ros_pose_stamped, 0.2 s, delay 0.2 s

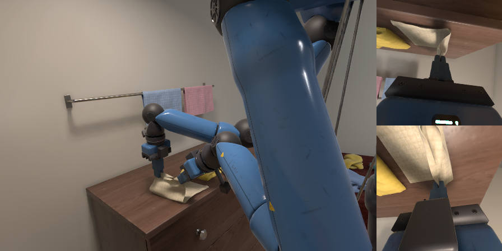R 518 122 260, 14 -5 -99, 0 100 -5, 3. L 384 124 273, 81 -1 -59, 3 100 3, 2. Base. Camera -98 546 558, 70 -69 -18, -71 -70 -10
right_pose: {position: {x: 0.5176, y: 0.1220, z: 0.2600}, orientation: {x: 0.000, y: 0.997, z: -0.025, w: 0.069}}
right_gripper: {position: 0.0025}
left_pose: {position: {x: 0.3839, y: 0.1239, z: 0.2726}, orientation: {x: 0.022, y: 0.892, z: 0.005, w: 0.452}}
left_gripper: {position: 0.0018}
base: {forward: 0.0000, left: 0.0000, turn_left: 0.000}

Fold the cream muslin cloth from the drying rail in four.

right_pose: {position: {x: 0.5182, y: 0.1051, z: 0.2578}, orientation: {x: 0.000, y: 0.998, z: -0.021, w: 0.067}}
right_gripper: {position: 0.0000}
left_pose: {position: {x: 0.3833, y: 0.1021, z: 0.2683}, orientation: {x: 0.138, y: 0.885, z: 0.051, w: 0.442}}
left_gripper: {position: 0.0000}
